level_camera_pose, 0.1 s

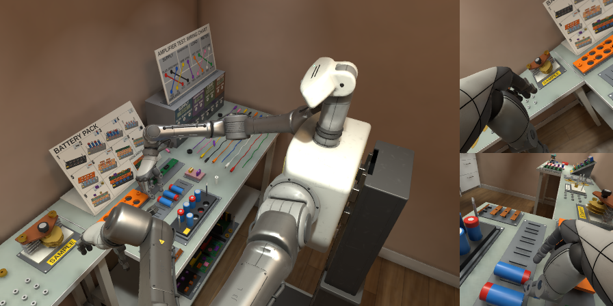R -240 967 951, 35 91 -22, -51 -1 -86, 19, tips 15 26 134, 17 76 136, 7 47 80, -11 44 71. L -274 766 522, 0 100 0, 89 0 -46, 104, tips 9 10 133, 25 -112 135, 7 -113 135, -11 -113 131. Base. Camera 1013, 3 62 79, 100 -5 0
R440742488535591478449499414019t500500500i500500500m500500500r500500500 L431691380500600500589500454104t500500500i500500500m500500500r500500500 B500500500

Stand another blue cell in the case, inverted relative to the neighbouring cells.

R441745487534591477447499415010t501508499i500492499m500500499
